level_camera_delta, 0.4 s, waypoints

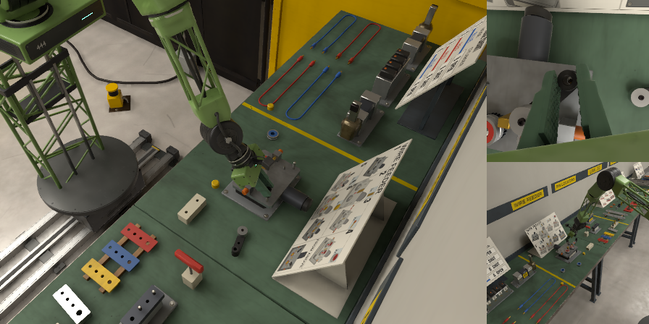R 85 932 658, 54 83 -15, -27 0 -96, 19. Base. Camera 1040, 1 77 63, 100 -1 0

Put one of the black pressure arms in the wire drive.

R500523500500501500481 B500500500
